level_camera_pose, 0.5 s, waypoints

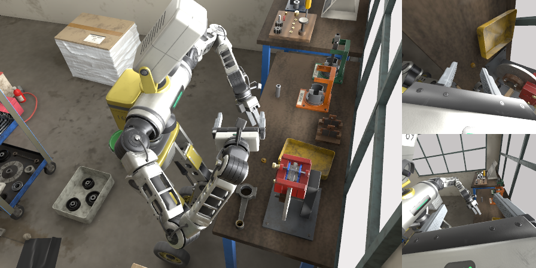R 41 739 672, 16 18 97, 99 -9 -15, 110. L 123 1100 958, 36 81 -47, 38 -59 -72, 55. Base. Camera 1989, -8 76 64, 100 10 0
R510685418516518597599491485110 L531775489536581453538441428055 B500500500

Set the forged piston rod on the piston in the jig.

L514778452507584447581464454055
